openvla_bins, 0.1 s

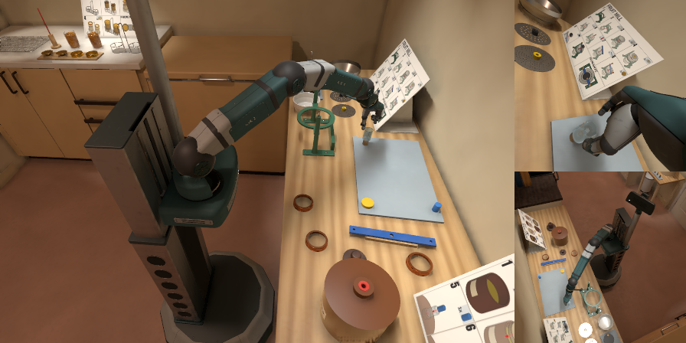R 467 -197 1256, 4 71 70, 85 -40 36, 34, tips 15 13 124, 15 80 125, 6 43 74. Base. Camera 872, -4 -71 -70

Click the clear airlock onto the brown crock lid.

129 132 132 128 128 128 74 127 125 128 127 132 128 128 128 130 128 128 128
